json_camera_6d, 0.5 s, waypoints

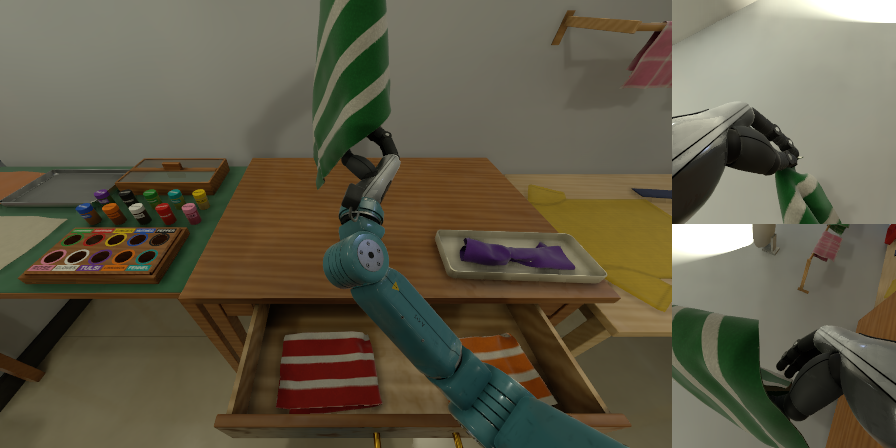R 32 -153 418, -45 -83 32, 87 -33 36, 39, tips 15 20 125, 21 74 125, 4 74 125. L 28 -425 208, 31 -14 94, 10 99 11, 0, tips 16 -46 124, 23 -52 126, 3 -44 124. Base. Head 0 42. Camera 1307, 0 -74 -67
{"right": {"position": [0.032, -0.153, 0.418], "rotation": [0.197, -0.446, -0.873, 0.871, -0.328, 0.365], "gripper": 0.039, "thumb": [0.015, 0.020, 0.125], "index": [0.021, 0.074, 0.125], "middle": [0.004, 0.074, 0.125]}, "left": {"position": [0.028, -0.425, 0.208], "rotation": [0.948, -0.055, -0.315, 0.095, 0.989, 0.113], "gripper": 0.000, "thumb": [0.016, -0.046, 0.124], "index": [0.023, -0.052, 0.126], "middle": [0.003, -0.044, 0.124]}, "base": [0.000, 0.000, 0.000], "head": [0.001, 0.734]}

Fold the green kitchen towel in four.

{"right": {"position": [0.032, -0.159, 0.416], "rotation": [0.194, -0.438, -0.878, 0.876, -0.327, 0.356], "gripper": 0.039, "thumb": [0.015, 0.020, 0.125], "index": [0.021, 0.074, 0.125], "middle": [0.004, 0.074, 0.125]}, "left": {"position": [0.029, -0.425, 0.208], "rotation": [0.947, -0.056, -0.315, 0.096, 0.989, 0.113], "gripper": 0.000, "thumb": [0.019, -0.074, 0.110], "index": [0.019, -0.031, 0.116], "middle": [0.006, -0.037, 0.119]}, "base": [0.000, 0.000, 0.000], "head": [0.001, 0.735]}
